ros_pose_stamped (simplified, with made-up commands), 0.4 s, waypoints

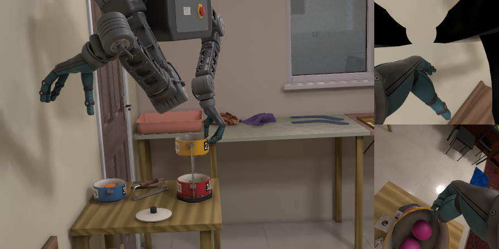R 6 -298 228, 39 17 -90, -84 -33 -43, 0, tips 16 39 124, 22 53 126, 4 53 124, -12 46 120. L 2 541 507, 27 -1 -96, -96 0 -27, 96, tips 15 12 123, 21 -106 124, 4 -106 125, -12 -107 122. Base. Camera -773 1516 671, 42 -89 -19, -90 -42 -6
right_pose: {position: {x: 0.0061, y: -0.2981, z: 0.2276}, orientation: {x: -0.807, y: 0.548, z: -0.118, w: 0.186}}
right_gripper: {position: 0.0000}
right_thumb: {thumb_x: 0.0161, thumb_y: 0.0393, thumb_z: 0.1241}
right_index: {index_x: 0.0222, index_y: 0.0531, index_z: 0.1258}
right_middle: {middle_x: 0.0038, middle_y: 0.0532, middle_z: 0.1240}
right_ring: {ring_x: -0.0117, ring_y: 0.0463, ring_z: 0.1201}
left_pose: {position: {x: 0.0023, y: 0.5412, z: 0.5071}, orientation: {x: -0.701, y: 0.700, z: -0.100, w: 0.094}}
left_gripper: {position: 0.0960}
left_thumb: {thumb_x: 0.0151, thumb_y: 0.0120, thumb_z: 0.1231}
left_index: {index_x: 0.0211, index_y: -0.1057, index_z: 0.1242}
left_middle: {middle_x: 0.0040, middle_y: -0.1062, middle_z: 0.1253}
left_ring: {ring_x: -0.0125, ring_y: -0.1069, ring_z: 0.1215}
base: {forward: 0.0000, left: 0.0000, turn_left: 0.000}

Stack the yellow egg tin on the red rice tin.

right_pose: {position: {x: 0.0066, y: -0.2978, z: 0.1701}, orientation: {x: -0.808, y: 0.543, z: -0.123, w: 0.192}}
right_thumb: {thumb_x: 0.0181, thumb_y: 0.0665, thumb_z: 0.1110}
right_index: {index_x: 0.0196, index_y: 0.0340, index_z: 0.1166}
right_middle: {middle_x: 0.0046, middle_y: 0.0448, middle_z: 0.1195}
right_ring: {ring_x: -0.0115, ring_y: 0.0451, ring_z: 0.1195}
left_pose: {position: {x: 0.0023, y: 0.5410, z: 0.5071}, orientation: {x: -0.701, y: 0.700, z: -0.100, w: 0.094}}
